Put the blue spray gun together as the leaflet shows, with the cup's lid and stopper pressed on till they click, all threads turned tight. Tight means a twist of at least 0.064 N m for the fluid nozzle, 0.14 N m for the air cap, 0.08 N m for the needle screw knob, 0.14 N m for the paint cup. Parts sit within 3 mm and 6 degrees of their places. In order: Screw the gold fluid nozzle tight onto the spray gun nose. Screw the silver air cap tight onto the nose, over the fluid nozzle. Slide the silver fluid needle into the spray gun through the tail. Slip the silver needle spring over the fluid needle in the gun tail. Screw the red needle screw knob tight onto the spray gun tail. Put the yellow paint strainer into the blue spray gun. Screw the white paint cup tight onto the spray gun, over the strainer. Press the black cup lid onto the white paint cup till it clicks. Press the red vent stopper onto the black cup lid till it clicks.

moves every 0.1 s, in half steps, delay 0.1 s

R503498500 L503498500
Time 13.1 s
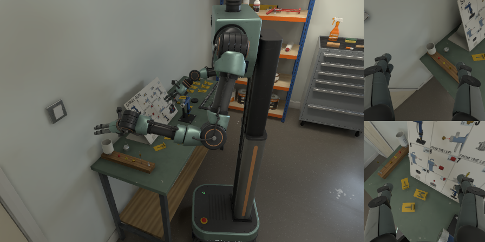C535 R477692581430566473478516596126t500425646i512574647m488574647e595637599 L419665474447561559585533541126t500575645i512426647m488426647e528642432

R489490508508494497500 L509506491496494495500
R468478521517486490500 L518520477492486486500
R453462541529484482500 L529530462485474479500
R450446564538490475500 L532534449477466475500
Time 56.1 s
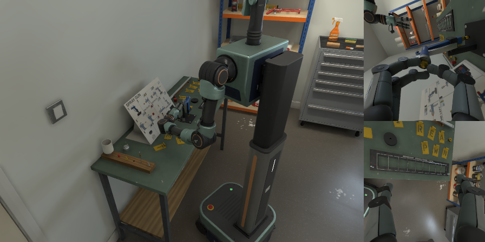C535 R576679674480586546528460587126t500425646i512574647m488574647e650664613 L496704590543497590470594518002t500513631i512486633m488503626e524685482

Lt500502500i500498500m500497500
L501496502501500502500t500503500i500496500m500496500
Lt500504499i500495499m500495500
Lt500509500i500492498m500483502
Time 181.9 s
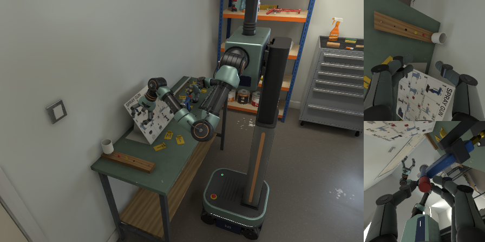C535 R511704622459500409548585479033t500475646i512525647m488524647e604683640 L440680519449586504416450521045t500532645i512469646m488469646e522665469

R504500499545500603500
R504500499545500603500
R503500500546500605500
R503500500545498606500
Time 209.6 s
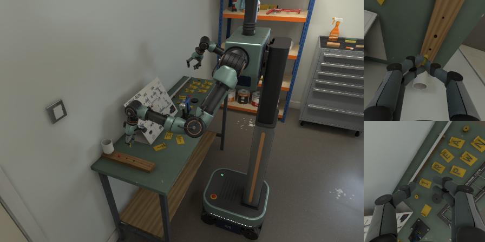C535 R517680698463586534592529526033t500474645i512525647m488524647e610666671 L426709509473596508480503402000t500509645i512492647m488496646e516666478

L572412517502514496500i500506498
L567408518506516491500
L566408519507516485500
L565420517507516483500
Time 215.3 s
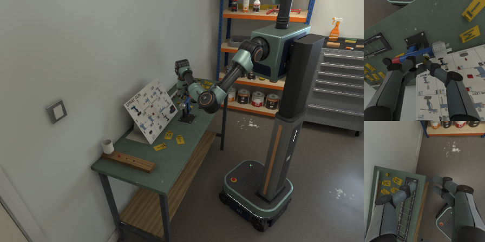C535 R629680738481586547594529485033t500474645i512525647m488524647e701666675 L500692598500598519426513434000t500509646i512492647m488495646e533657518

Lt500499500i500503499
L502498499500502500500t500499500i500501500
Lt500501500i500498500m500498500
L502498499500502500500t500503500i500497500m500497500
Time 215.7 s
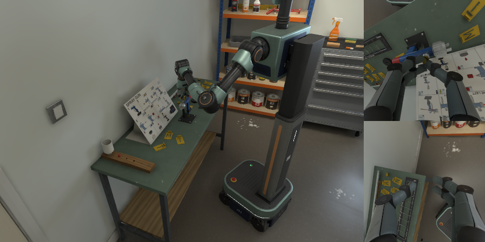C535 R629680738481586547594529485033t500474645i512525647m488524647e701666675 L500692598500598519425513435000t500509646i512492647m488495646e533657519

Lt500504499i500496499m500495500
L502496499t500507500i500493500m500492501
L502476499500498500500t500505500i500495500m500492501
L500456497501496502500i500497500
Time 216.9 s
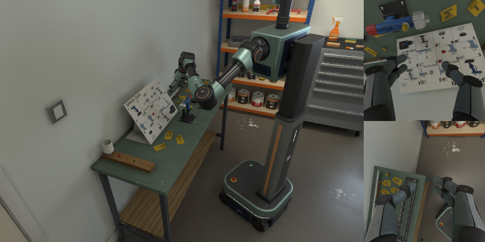C535 R629680738481586547594529485033t500474645i512525647m488524647e701666675 L486676595463591517441491420073t500546646i512456647m488456647e528647513

L500498497501500502500
hold
hold
hold
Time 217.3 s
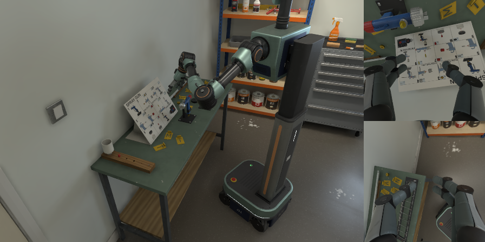C535 R629680738481586547594529485033t500474645i512525647m488524647e701666675 L485676595462591517441491420074t500546646i512455646m488455647e528645512

hold
B500503500
B501511500
B502524500
B503537500
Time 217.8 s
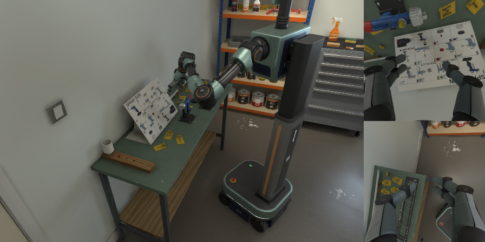C535 R627680737480586546594530485033t500474645i512525647m488524647e700666674 L484675594462591517441490420074t500546646i512455646m488455647e527646511

B504548501
B504556501
L499500496500500500500 B505563501
B505566501
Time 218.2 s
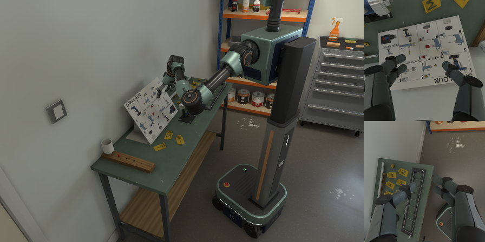C535 R609680723480586546594530485033t500474645i512525647m488524647e685666663 L467676581462591517441490419074t500546646i512455646m488455647e512645499

B505565501
B505563501
B505557501
B504550501
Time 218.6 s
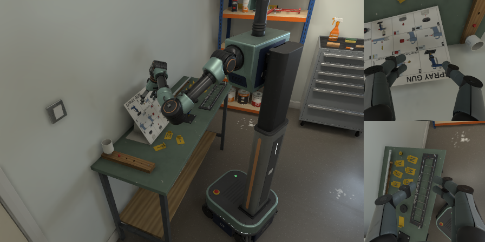C535 R587680706480586547594529485033t500474645i512525647m488524647e663666646 L445676563462591517442491419074t500546646i512455646m488455647e491646483

B503541500
B502531500
B501518500
L507494502
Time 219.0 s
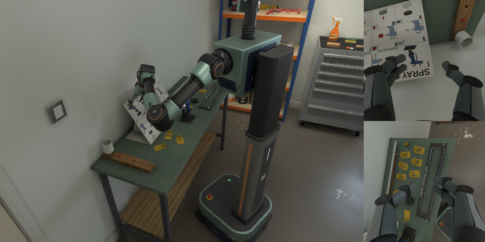C535 R574680696481586547595529485033t500474645i512525647m488524647e649666635 L431676553462591517442491419074t500546646i512455646m488455647e476646471

hold
hold
hold
hold
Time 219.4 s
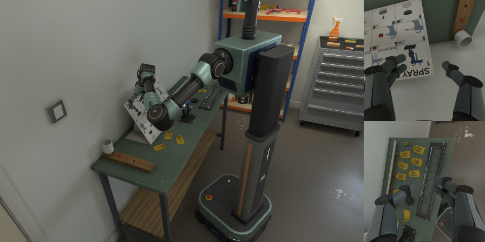C535 R575680697480586546594529485033t500474645i512525647m488524647e648666634 L432675554461591517442490419074t500546646i512455646m488455647e475647471

hold
hold
hold
hold
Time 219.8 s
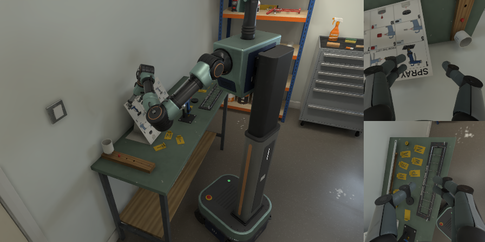C535 R574680696480586547594529485033t500474645i512525647m488524647e647666634 L431676553462591517442490419074t500546646i512455646m488455647e475646470

hold
L479498488499494498500
L454498474498486497500
L441496454497478492500
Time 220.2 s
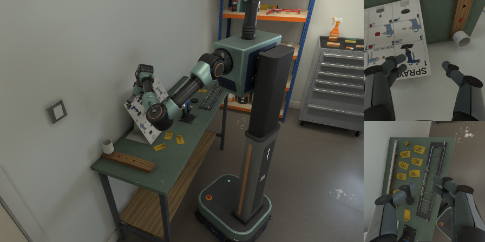C535 R574680696480586546594530485033t500474645i512525647m488524647e647666634 L429676552462591515444490418074t500546646i512455646m488455647e475646470

L442500434492474486500
L457524417487474482500
L472550414483476480500
L467562418483478483500
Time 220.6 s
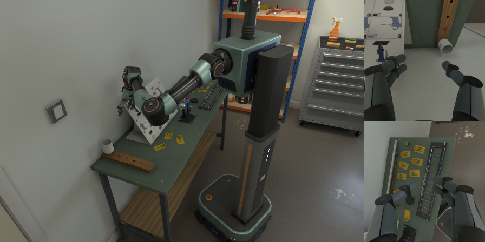C535 R574680696480586547594529485033t500474645i512525647m488524647e647666634 L418679538470595502458489410074t500546646i512455646m488455647e471637467

L454564423485476483500
L437556430493472483500
L428544441498468484500
L424532454504468485500
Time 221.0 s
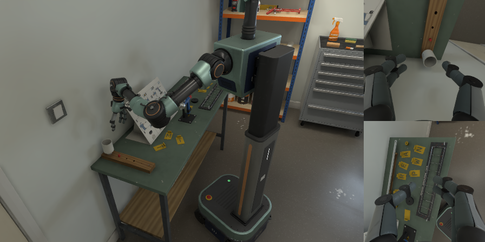C535 R574680696480586547594529485033t500474645i512525647m488524647e647666634 L407692522484598490474486404074t500546646i512455646m488455647e472642470

L432520471508470487500
L439510485512474486500
L449510498516478488500
L468520506512484493500
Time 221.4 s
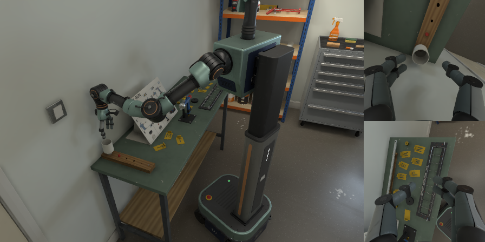C535 R574680696480586547594529485033t500474645i512525647m488524647e647666634 L393697517497600495494495400074t500546646i512455646m488455647e467646485

L482532506508490497500
L494538502
L498538501
L502522499
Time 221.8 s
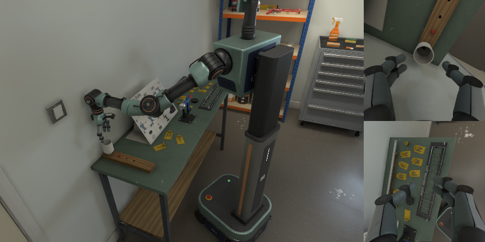C535 R574680696480586547594529485033t500474645i512525647m488524647e647666634 L389704518501600500500500400074t500546646i512455646m488455647e465646493

L503506500
hold
hold
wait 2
L503518500
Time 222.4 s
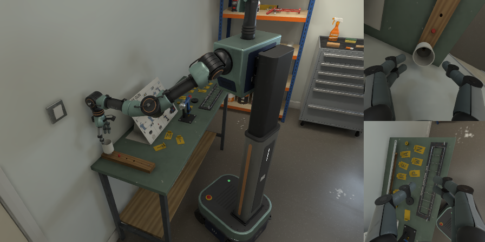C535 R574680696480586547594529485033t500474645i512525647m488524647e647666634 L389707518500600500500500400074t500546646i512455646m488455647e465647494

L504540499
L506550501
L503546500
L503538500
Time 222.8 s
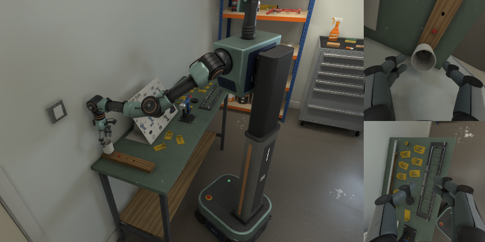C535 R574680696480586547594529485033t500474645i512525647m488524647e647666634 L389713518500600500500500400074t500546646i512455646m488455647e466648496

L502528499
hold
L503502500
hold
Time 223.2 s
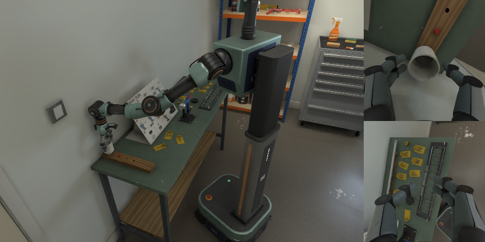C535 R574680696480586547594529485033t500474645i512525647m488524647e647666634 L389720518500600500500500400074t500546646i512455646m488455647e466649499

L503498498t500496499i500504500m500504499
Lt500489499i500512500m500512499
Lt500489500i500512500m500512500
Lt500488500i500512500m500512500
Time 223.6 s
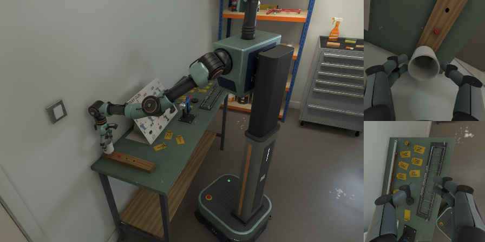C535 R574680696480586547594529485033t500474645i512525647m488524647e647666634 L389720518500600500500500400061t500540645i512461646m488462646e466649499

Lt500497500i500502500m500502500
Lt500495499i500503499m500504499
Lt500490498i500506499m500507499
Li500507499m500508499
Lt500488498i500509499m500510499
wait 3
L503478500
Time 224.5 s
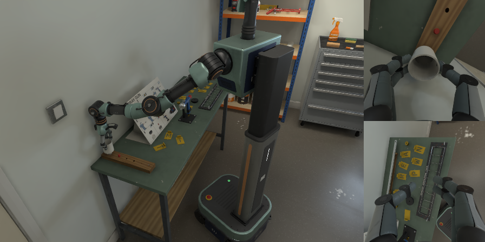C535 R574680696480586547594529485033t500474645i512525647m488524647e647666634 L389720518500600500500500400050t500534645i512467646m488467647e466649499

L503458500
L502446496500498500500
L507448490500494500500
L515458469497476502500
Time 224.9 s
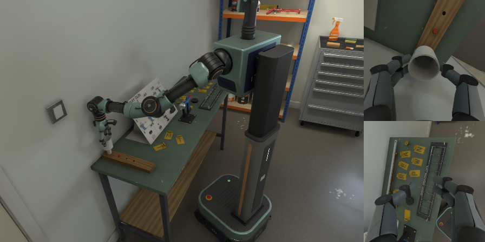C535 R574680696480586547594529485033t500474645i512525647m488524647e647666634 L389712518500600500501500400050t500534645i512467646m488467647e466648496

L525472450492456503500
L532478442491440504500
L536482444490432507500
L539484459491428509500
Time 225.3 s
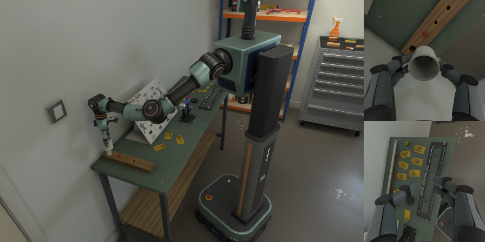C535 R574680696480586547594529485033t500474645i512525647m488524647e647666634 L394707508498600494534495406050t500534645i512467646m488467647e469647483

L540486476494428509500
L539486492497428512500
L536484506498430514500
L535484517503430515500
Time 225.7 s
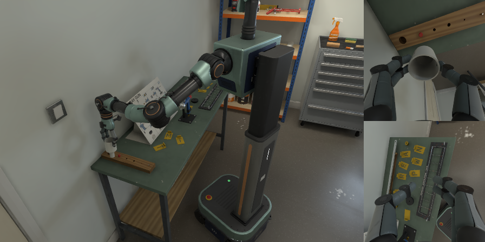C535 R574680696480586547594529485033t500474645i512525647m488524647e647666634 L402704504494599488575496434050t500534645i512467646m488467647e472641470

L533482525506428515500
L528480532509428516500
L521478539512428516500
L512476541515430517500
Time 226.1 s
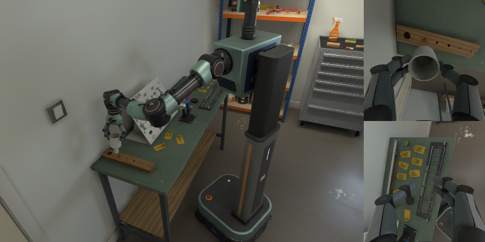C535 R574680696480586547594529485033t500474645i512525647m488524647e647666634 L407701509489599488598508480050t500534645i512467646m488467647e473636464

L507474540517430517500
L501470539521430515500
L497468540521430512500
L491466536521430509500
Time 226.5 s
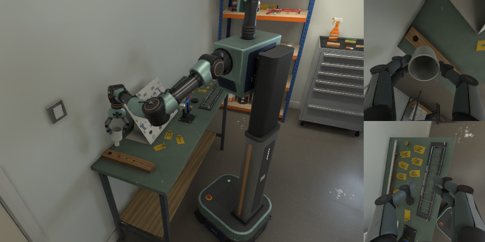C535 R574680696480586547594529485033t500474645i512525647m488524647e647666634 L408696518483598494593518531050t500534645i512467646m488467647e473634463

L489468533520432507500
L489470525521430505500
L491472521520428500500
L495476516518430497500
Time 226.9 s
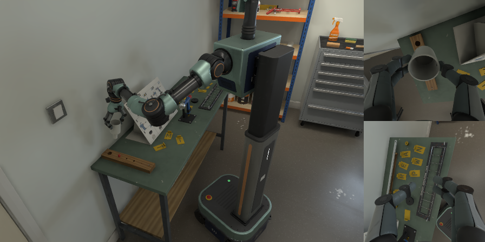C535 R574680696480586547594529485033t500474645i512525647m488524647e647666634 L405690525481598499565514575050t500534645i512467646m488467647e472637467

L499478513515430494500
L506484508513430491500
L511488505511430487500
L517492503508430484500
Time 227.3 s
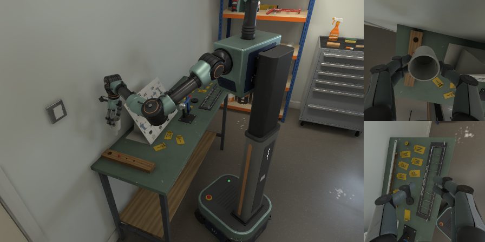C535 R574680696480586547594529485033t500474645i512525647m488524647e647666634 L405686528486599501521502598050t500534645i512467646m488467647e470640472

L522492499505430484500
L526494498504436485500
L526494498502442489500
L523494498500452493500
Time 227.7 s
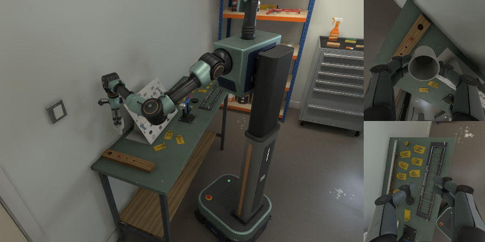C535 R574680696480586547594529485033t500474645i512525647m488524647e647666634 L410685528497600501472498596050t500534645i512467646m488467647e469641474

L517494500499466496500
L512496499500480497500
hold
hold
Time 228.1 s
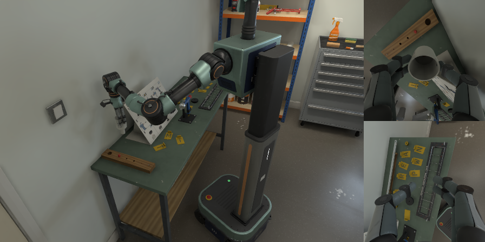C535 R574680696480586547594529485033t500474645i512525647m488524647e647666634 L412685528500600500452500588050t500534645i512467646m488467647e469641474

hold
R502494499 L502494499
R502484499e497488500 L502482499e499490506
R502468499e497470500 L502466499e501474504
R504454499e498458501 L503454498e500460503
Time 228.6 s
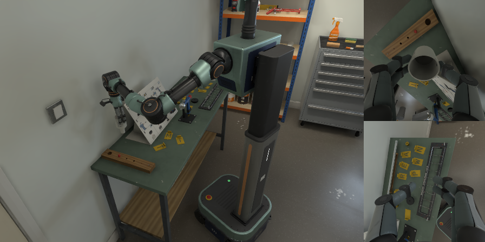C535 R574678696480586546594529485033t500474645i512525647m488524647e647665634 L412682528500600500453500588050t500534645i512467646m488467647e469639474

R504444499e496454505 L503444498e498456504
R504448499e495456504 L503446498e498458504
R502458499e497462500 L502454499e501462504
R502460499e496460498 L503458500e501462504
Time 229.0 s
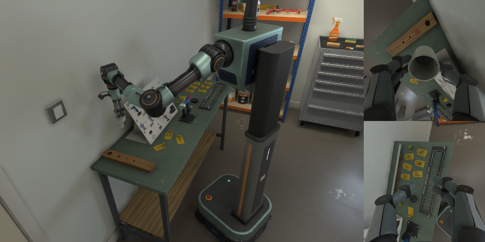C535 R574667696480586547594529485033t500474645i512525647m488524647e647655635 L412672528500600500453500588050t500534645i512467646m488467647e469630474

R502458499e496460498 L502458499e501462504
R504458499e497460500 L503458498e500462503
R504456499e497460500 L503456498e500462503
R503458498e497462500 L504456499e501464504
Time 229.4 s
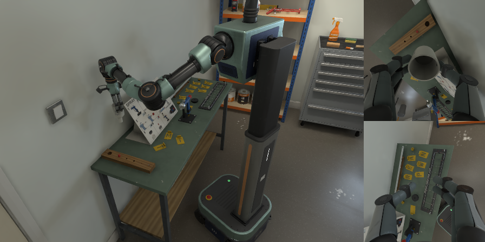C535 R574659696480586547594529485033t500474645i512525647m488524647e647647635 L412663528500600500453500588050t500534645i512467646m488467647e469621474

R502464499e496464495 L503462498e501464504
R502478499e497472492 L502476499e504474505
hold
hold
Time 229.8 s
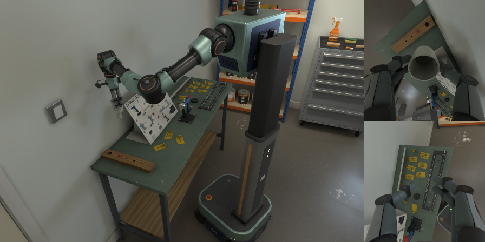C535 R574653696480586546594529485033t500474645i512525647m488524647e647639634 L412657528500600500453500588050t500534645i512467646m488467647e469614474

hold
hold
hold
B500498500
B501493502
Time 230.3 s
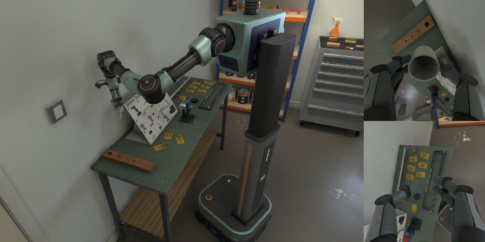C535 R574653696480586546594529485033t500474645i512525647m488524647e647639634 L412658528500600500453500588050t500534645i512467646m488467647e469614474

B501485504
L507496502 B502476505
B502467506
B503460508
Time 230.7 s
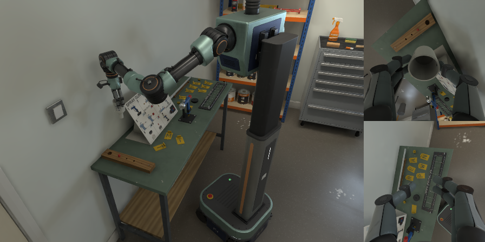C535 R575653699480586547595529486033t500474645i512525647m488524647e650639639 L415658529500600501452500588050t500534645i512467646m488467647e474614477

B504453510
B504448512
B505443513
B505438514
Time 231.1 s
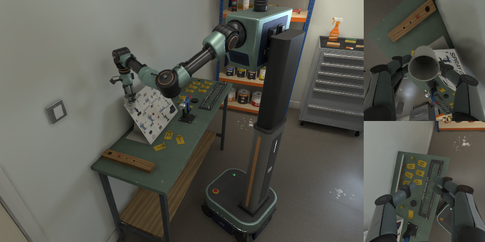C535 R585653714479586546595529489033t500474645i512525647m488524647e661639654 L430658540500600500449500586050t500534645i512467646m488467647e488614488

B506434514
B505431515
B506428515
B506426516
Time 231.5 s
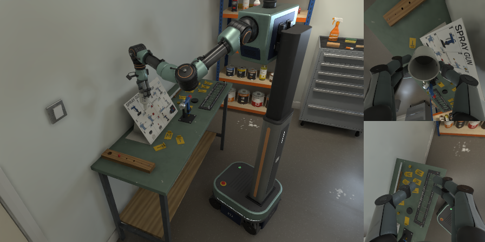C535 R596653733477586545595529493033t500474645i512525647m488524647e674639677 L448658553500600501446500584050t500534645i512467646m488467647e509614504

B506427515
B506427516
B506429515
B506431515
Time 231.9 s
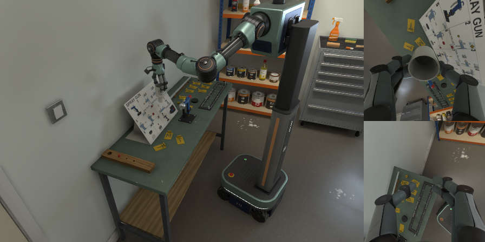C535 R608653757475586544596529497033t500474645i512525647m488524647e688639704 L469657570500600500442500582050t500534645i512467646m488467647e532614523

B506435514
B505440514
B504446512
B504452510
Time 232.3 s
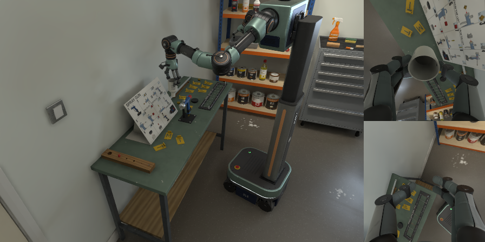C535 R617653778473586542596530501033t500474645i512525647m488524647e700639729 L486657585500600500439500579050t500534645i512467646m488467647e551614541

B504459509
B503465508
B502474506
B501481504
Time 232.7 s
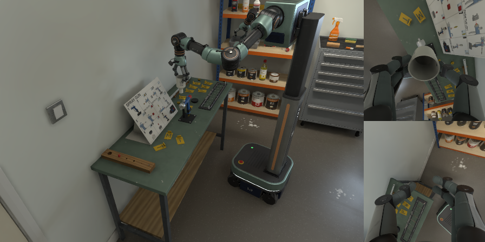C535 R623653792472586542595530504033t500474645i512525647m488524647e707639745 L497657596500600500437500577050t500534645i512467646m488467647e563614553

B500489502
hold
R501496494
Lm500510498
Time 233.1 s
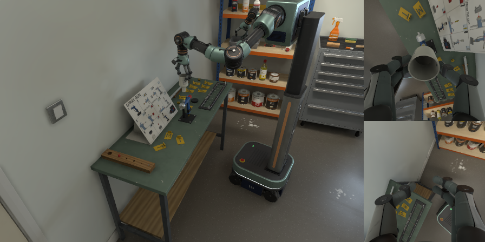C535 R625653796471586541595530505033t500474645i512525647m488524647e709639750 L501657599500600500436500577050t500534645i512467646m488467647e567613557

hold
hold
hold
hold
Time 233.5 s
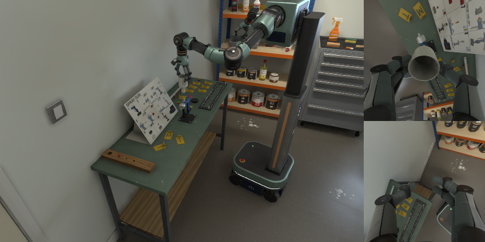C535 R624653795471586542595529505033t500474645i512525647m488524647e709639749 L500658598500600501436500577050t500534645i512467646m488467647e567614557

hold
hold
hold
L502508496
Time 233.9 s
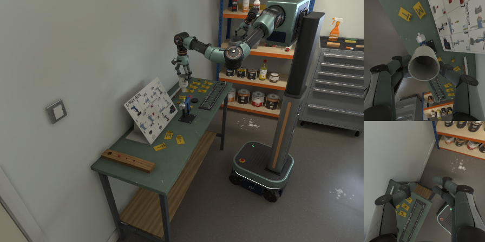C535 R625653796471586542595529505033t500474645i512525647m488524647e709639750 L500658598500600500436500577050t500534645i512467646m488467647e567614557

L504518495
L505522496
L503520498
L502510499
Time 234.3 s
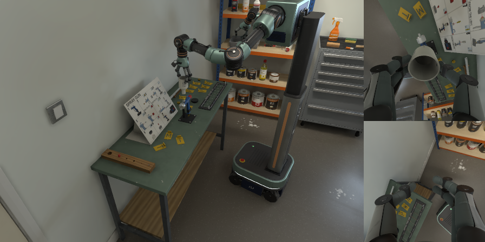C535 R625653796471586542595529505033t500474645i512525647m488524647e709639750 L500661598500600500436500577050t500534645i512467646m488467647e568614556

L502502499
hold
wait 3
L504496499
hold
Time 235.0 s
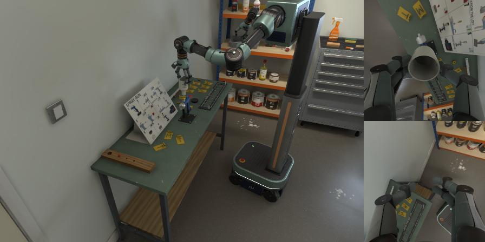C535 R625653796471586542595529505033t500474645i512525647m488524647e709639750 L500663598500600500436500577050t500534645i512467646m488467647e568615557

hold
hold
L503512498
L503526498498498501500
L503530500
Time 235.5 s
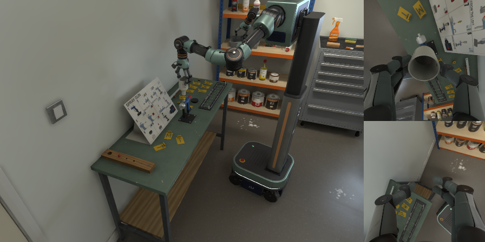C535 R625653796471586542595529505033t500474645i512525647m488524647e709639750 L500663597500600500436500577050t500534645i512467646m488467647e568616557

L503522500
L503516500
L504514499
L504514499
